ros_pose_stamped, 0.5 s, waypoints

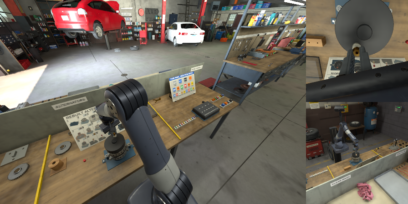R 507 140 213, 1 0 -100, -36 93 0, 14. Base. Camera 16 111 821, 67 -39 -63, -50 -87 0
pose: {position: {x: 0.5067, y: 0.1398, z: 0.2133}, orientation: {x: -0.183, y: 0.983, z: -0.001, w: 0.004}}
gripper: {position: 0.0141}
base: {forward: 0.0000, left: 0.0000, turn_left: 0.000}

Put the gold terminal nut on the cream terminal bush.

pose: {position: {x: 0.5072, y: 0.1394, z: 0.2101}, orientation: {x: -0.183, y: 0.983, z: 0.000, w: 0.002}}
gripper: {position: 0.0000}
